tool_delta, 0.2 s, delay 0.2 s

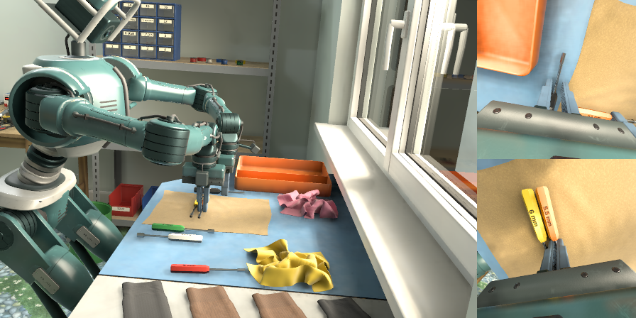R -71 488 1199, 0 100 1, 100 0 -8, 4. L -12 489 1345, 1 100 0, -6 0 -100, 18. Base. Camera 1242, 2 28 96, 100 -6 0

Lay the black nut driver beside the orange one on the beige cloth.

R500500500500500500510 L499499500500500500482 B500500500
